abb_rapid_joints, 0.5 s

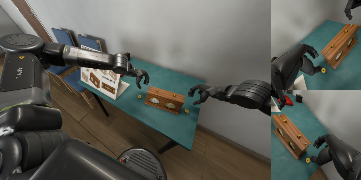R joints 98 55 -100 116 66 -48 52, 482 -141 926, -3 17 -99, 92 38 4, 35, tips 15 22 124, 24 72 126, 7 72 125, -10 40 63, -22 40 58. L joints 115 54 -121 117 69 -38 56, 479 152 927, -3 -17 -98, -93 38 -3, 36, tips 15 -21 124, 24 -72 125, 6 -73 126, -10 -40 64, -22 -40 58. Torso joints 260. Base. Camera 99 31 1345, 59 27 -76, 39 -92 -3
T_ROB_R: MoveAbsJ [98.1,55.2,-100.0,116.5,66.0,-48.3,52.1], vmax, fine, tool0;
T_ROB_R: g_MoveTo 35.3;
T_ROB_R: Set_thumb [14.9,21.8,124.3];
T_ROB_R: Set_index [24.1,72.0,125.5];
T_ROB_R: Set_middle [6.6,72.2,125.3];
T_ROB_R: Set_ring [-9.9,40.4,63.0];
T_ROB_R: Set_little [-22.0,40.1,57.5];
T_ROB_L: MoveAbsJ [114.9,53.5,-120.8,116.9,69.2,-38.2,55.9], vmax, fine, tool0;
T_ROB_L: g_MoveTo 35.8;
T_ROB_L: Set_thumb [14.8,-21.5,124.4];
T_ROB_L: Set_index [23.7,-72.1,125.2];
T_ROB_L: Set_middle [6.0,-72.5,125.6];
T_ROB_L: Set_ring [-10.0,-40.1,64.4];
T_ROB_L: Set_little [-21.9,-39.9,57.8];
Set_torso [260.0];
Set_base [0.0,0.0,0.0];

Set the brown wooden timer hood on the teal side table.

T_ROB_R: MoveAbsJ [94.6,56.8,-94.9,118.0,65.5,-44.7,69.4], vmax, fine, tool0;
T_ROB_R: g_MoveTo 35.0;
T_ROB_R: Set_thumb [15.1,22.2,124.3];
T_ROB_R: Set_index [24.1,71.6,125.5];
T_ROB_R: Set_middle [6.6,72.1,125.3];
T_ROB_R: Set_ring [-9.9,40.3,66.2];
T_ROB_R: Set_little [-20.7,38.6,59.7];
T_ROB_L: MoveAbsJ [111.1,56.4,-115.1,118.6,66.6,-35.6,74.6], vmax, fine, tool0;
T_ROB_L: g_MoveTo 36.1;
T_ROB_L: Set_thumb [15.0,-21.6,124.4];
T_ROB_L: Set_index [23.7,-71.4,125.1];
T_ROB_L: Set_middle [6.0,-72.6,125.5];
T_ROB_L: Set_ring [-10.0,-40.1,66.4];
T_ROB_L: Set_little [-21.6,-38.8,59.6];
Set_base [-0.1,-0.2,0.0];
